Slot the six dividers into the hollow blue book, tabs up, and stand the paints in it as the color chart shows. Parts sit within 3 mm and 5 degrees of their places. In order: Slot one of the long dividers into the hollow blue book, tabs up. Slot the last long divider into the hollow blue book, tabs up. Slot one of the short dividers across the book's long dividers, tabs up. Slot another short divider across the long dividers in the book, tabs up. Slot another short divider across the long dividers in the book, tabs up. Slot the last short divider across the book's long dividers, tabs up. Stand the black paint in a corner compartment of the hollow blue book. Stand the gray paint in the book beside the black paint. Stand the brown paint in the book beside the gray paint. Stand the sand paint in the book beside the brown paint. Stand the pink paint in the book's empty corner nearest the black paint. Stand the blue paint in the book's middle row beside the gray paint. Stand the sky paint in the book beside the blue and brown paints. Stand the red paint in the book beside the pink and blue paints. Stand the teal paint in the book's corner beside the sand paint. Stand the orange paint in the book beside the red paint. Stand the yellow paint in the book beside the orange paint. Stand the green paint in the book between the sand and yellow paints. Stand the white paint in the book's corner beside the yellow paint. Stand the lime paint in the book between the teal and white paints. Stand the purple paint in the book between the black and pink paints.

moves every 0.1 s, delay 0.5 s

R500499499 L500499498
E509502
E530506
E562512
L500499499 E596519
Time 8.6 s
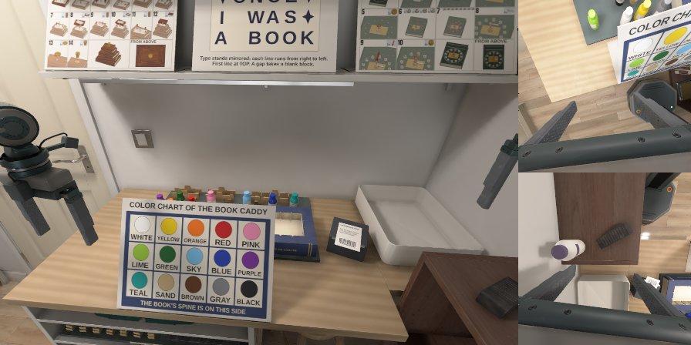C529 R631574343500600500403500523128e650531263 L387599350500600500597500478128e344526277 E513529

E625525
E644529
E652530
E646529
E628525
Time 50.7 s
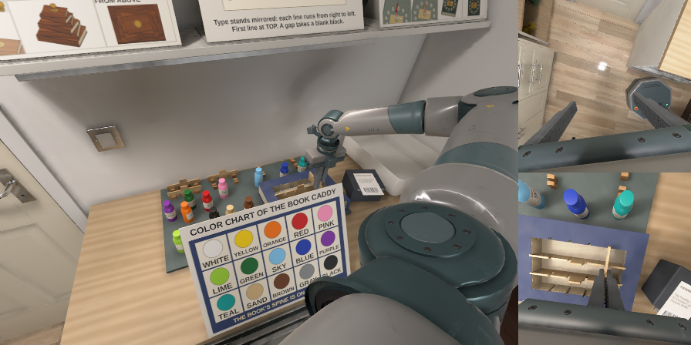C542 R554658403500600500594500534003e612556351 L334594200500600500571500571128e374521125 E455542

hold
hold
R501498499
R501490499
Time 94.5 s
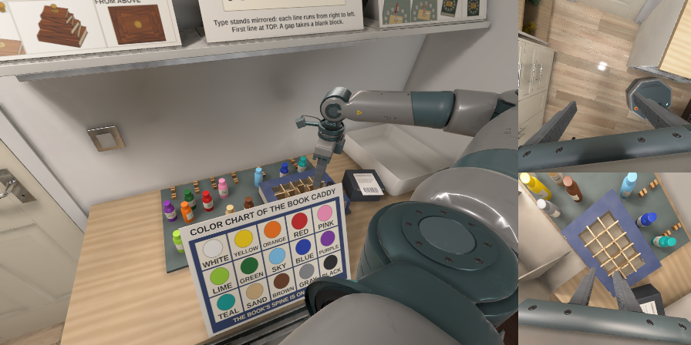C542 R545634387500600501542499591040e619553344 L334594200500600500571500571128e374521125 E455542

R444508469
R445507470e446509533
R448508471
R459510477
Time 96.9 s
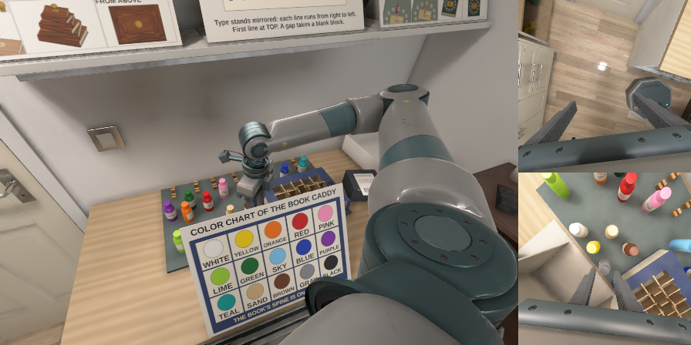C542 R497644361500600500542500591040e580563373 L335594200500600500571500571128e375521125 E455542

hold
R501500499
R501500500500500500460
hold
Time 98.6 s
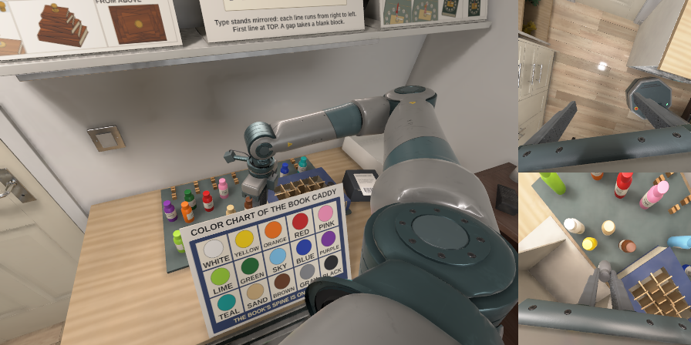C542 R501642363500600500542500591022e584563371 L335594200500600500571500571128e375521125 E455542

R558497531
R558498530
R558498530e529496472
R555499528e525499475
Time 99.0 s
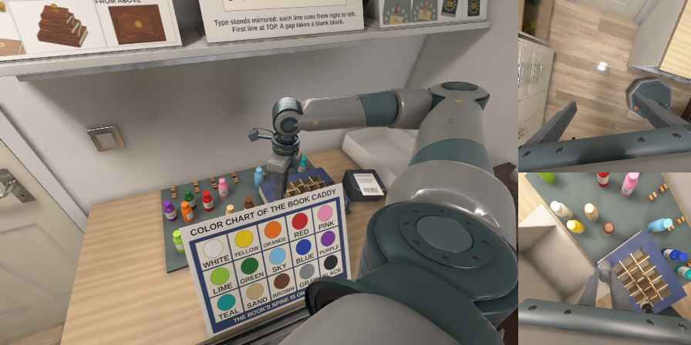C542 R518633373500600500542500591022e599557362 L335594200500600500571500571128e374521125 E455542

R544503523
R531507516
R517507508
hold
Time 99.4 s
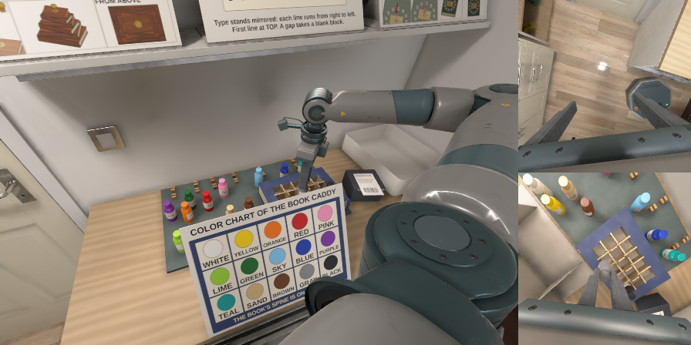C542 R537633383500600500542500591022e613554351 L334594200500600500571500571128e374521125 E455542

hold
hold
hold
hold
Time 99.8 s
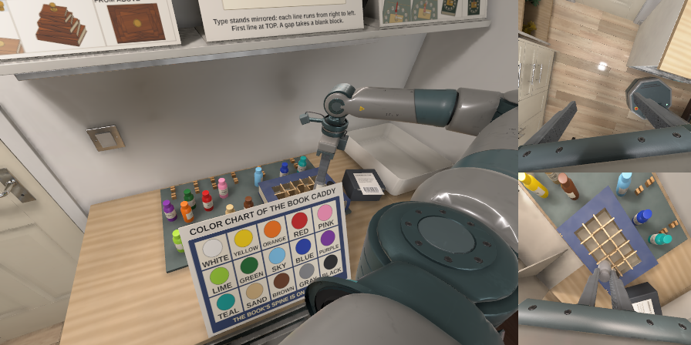C542 R551633391500600500542500591022e620553343 L334593200500600500571500571128e374521125 E455542

hold
R501505499
R501511499
R501520499
R500524499
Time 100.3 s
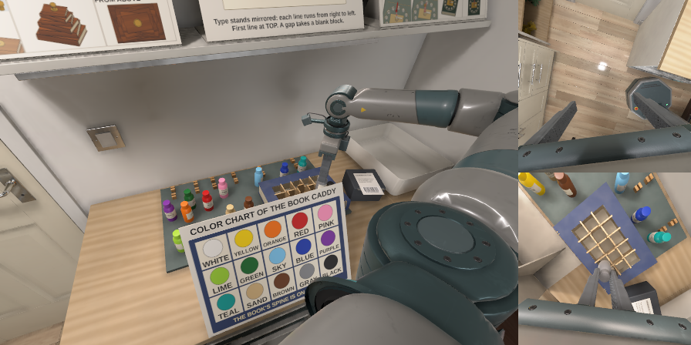C542 R552634392500600500542500591022e621553343 L334593200500600500571500571128e374521125 E455542

R500527499
R500526499
R500519499
R501513498500500500517
R501506499
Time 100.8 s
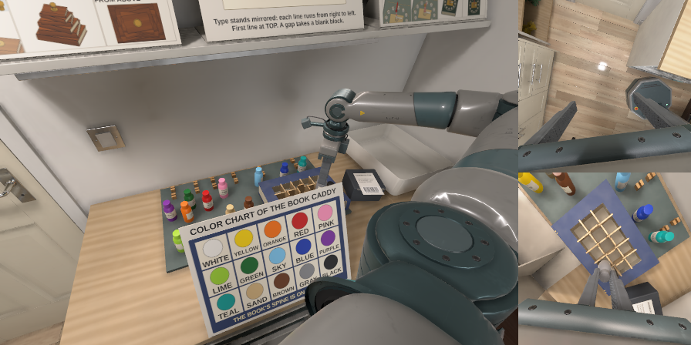C542 R553638392500600500542500591022e620553343 L334594200500600500571500571128e374521125 E455542

hold
hold
R500497499
R500490499
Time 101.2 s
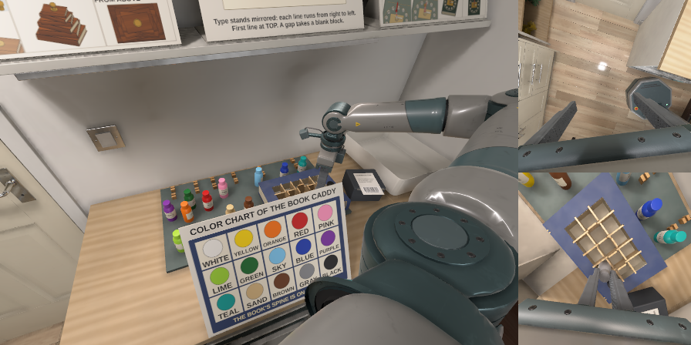C542 R552647392500600500542500591022e619553345 L334593200500600500571500571128e374521125 E455542

R499479499
R491466498
R480459496
R463465493
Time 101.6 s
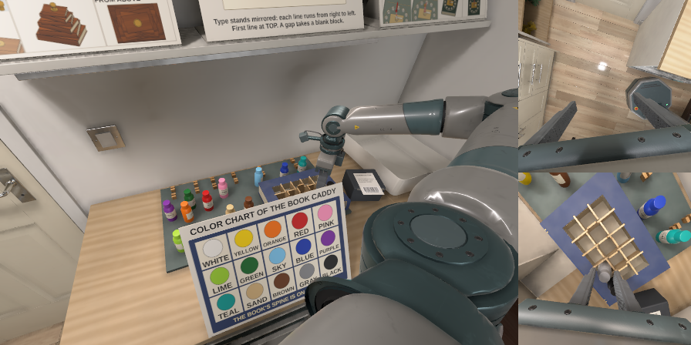C542 R552648392500600500542500591039e618554345 L334593200500600500571500571128e374521125 E455542

R449479491
R440494490
R437503490
R437507489e454509539
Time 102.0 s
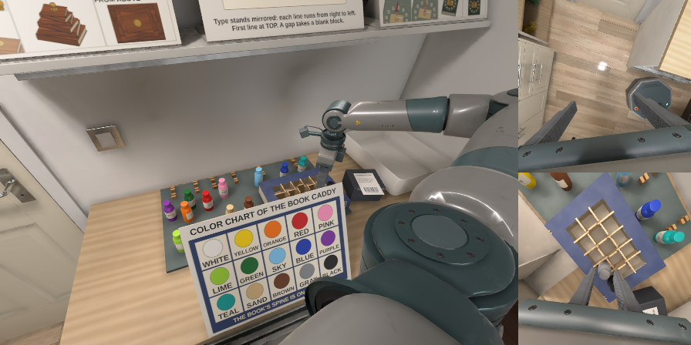C542 R552643391500600500542500591039e619553344 L334593200500600500571500571128e374521125 E455542

R437509489e451507537
R437509489
R437509489
R437509489
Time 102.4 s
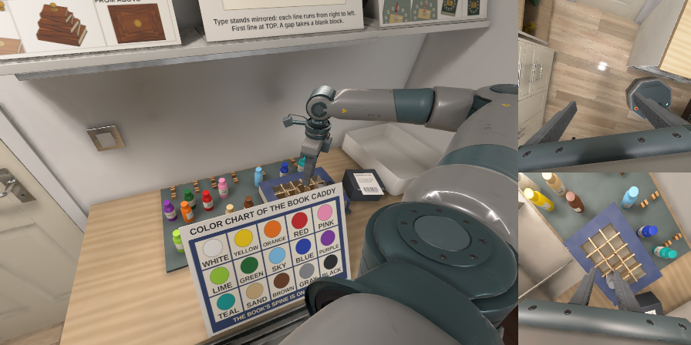C542 R536634389500600500542500591039e612555352 L334594200500600500571500571128e374521125 E455542

R440509490
R453512492
R468513494
R485510496
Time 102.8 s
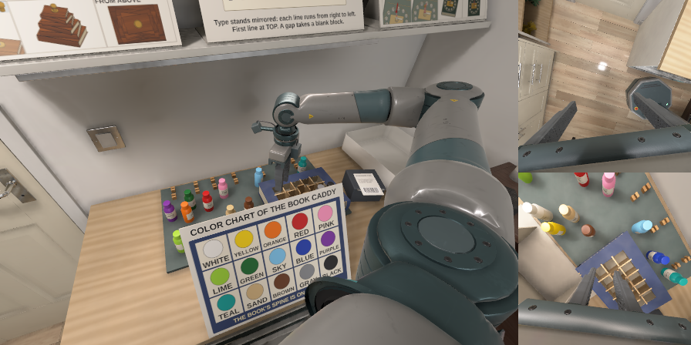C542 R515638386501600500542500591039e596558364 L335594200500600500571500571128e374521125 E455542

hold
R500501499
hold
hold
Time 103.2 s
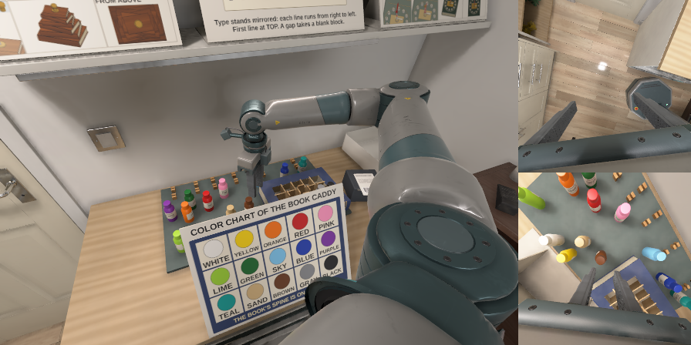C542 R494641383501600500542500591039e578562374 L335594200500600500571500571128e375521125 E455542

R500506500
R501513500500499501500
R501521500e496503501
R501524500e496504501
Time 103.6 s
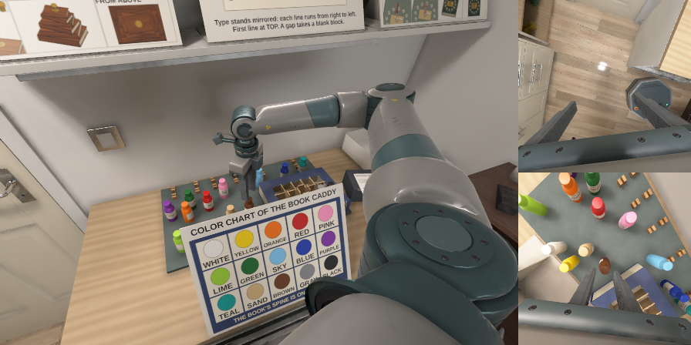C542 R490644382501600500542500591039e574563375 L335594200500600500571500571128e375521124 E455542

R501521500e495506501
R501515500
R501508500
hold
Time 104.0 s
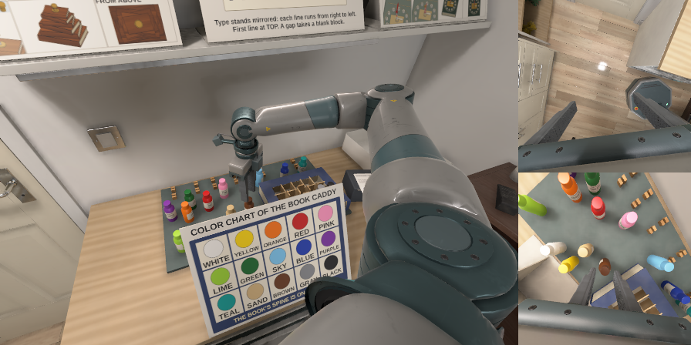C542 R490646382500600500542500591039e574564375 L335594200500600500571500571128e375521125 E455542

hold
R501499499500500500460
hold
hold
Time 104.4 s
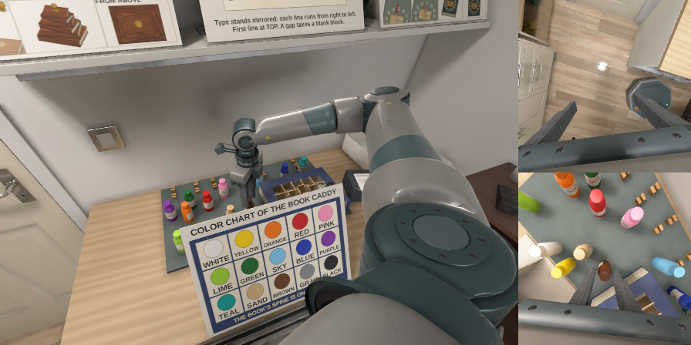C542 R490653382500600500541500591039e573565375 L335594200500600500571500571128e375521125 E455542

hold
R501498499
R502489499
R504477500
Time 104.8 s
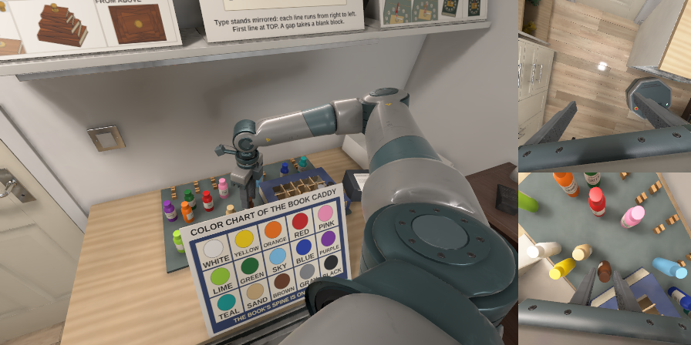C542 R490654382500600500541500591025e573566375 L335594200500600500571500571128e375521125 E455542

R512462501
R522452502
R537451504
R550459505
R560471506
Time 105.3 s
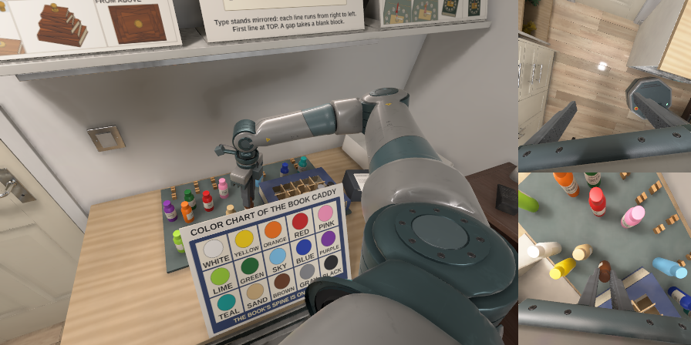C542 R490653382500600500541500591022e573566375 L335594200500600500571500571128e375521124 E455542

R565481507
R568489508
R568493507
R568497507
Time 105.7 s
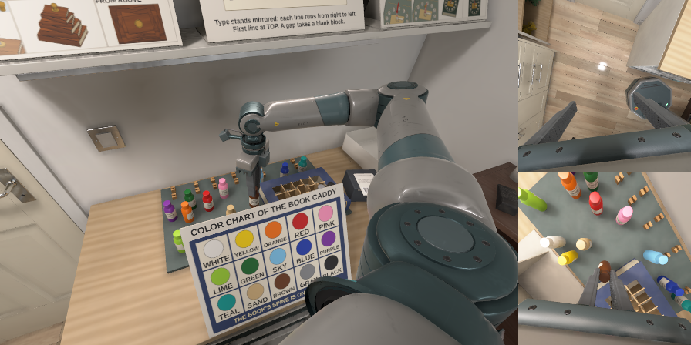C542 R496639383499600500541500591022e581561372 L335594200500600500571500571128e375521124 E455542

R564499506
R551507505
R534513503
R517512501
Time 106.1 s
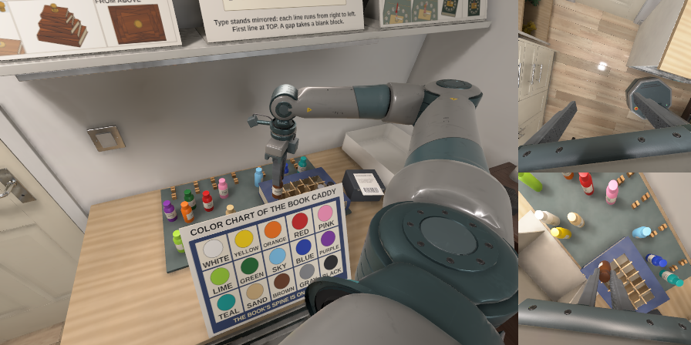C542 R517631385499600500541500591022e599557362 L335594200500600500571500571128e374521125 E455542

hold
hold
R501500499
hold
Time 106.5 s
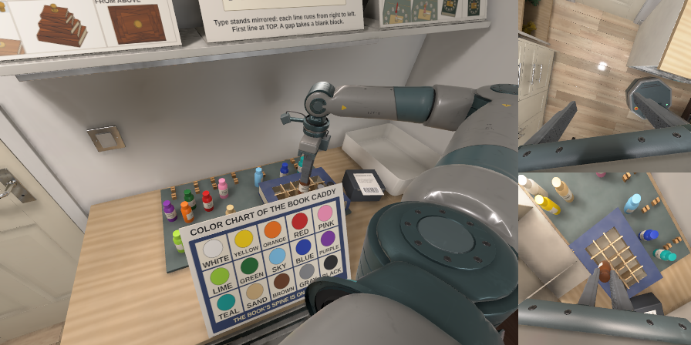C542 R539631388499600500541501591022e614554349 L334594200500600500571500571128e374521125 E455542

R501500499
R500504499500501500500
R500511498
R500519498
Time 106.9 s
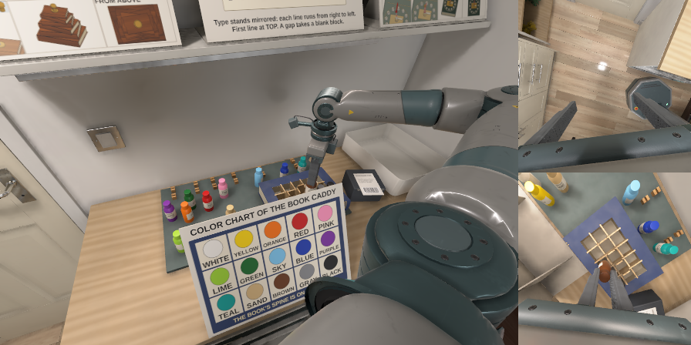C542 R543635388500600500541500591022e616554347 L334594200500600500571500571128e374521125 E455542

R500525499
R500526499
R501526499
R500519499
